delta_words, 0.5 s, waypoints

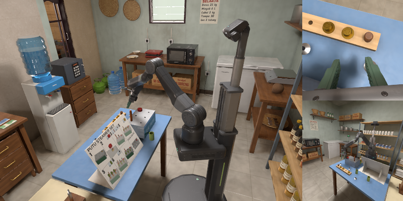R -242 852 1525, -48 88 -1, -1 1 100, 44. Base. Camera 998, -2 47 88, 100 4 0

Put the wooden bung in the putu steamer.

R left 68 down 65 away 43 tipaway 1 cw 18 tipleft 1 B500500500
